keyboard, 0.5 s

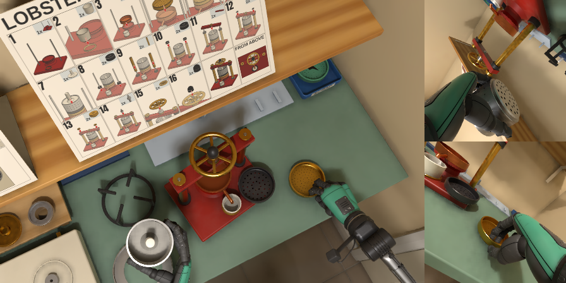R 293 1172 246, -20 92 35, -45 -40 80, 8, tips 15 36 124, 24 59 126, 6 59 126, -10 41 66, -22 39 60. L -129 977 99, -72 -23 65, -67 0 -74, 96, tips 15 8 124, 21 -104 125, 4 -102 126, -13 -102 122, -28 -105 101. Base. Camera 1191, 1 95 32, 100 -1 0

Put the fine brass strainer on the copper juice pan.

R> a1 x8 thumb 1 8 -2 index -1 -5 -1 middle 0 -6 -1 ring 0 0 -1 L> x15 thumb -1 0 0
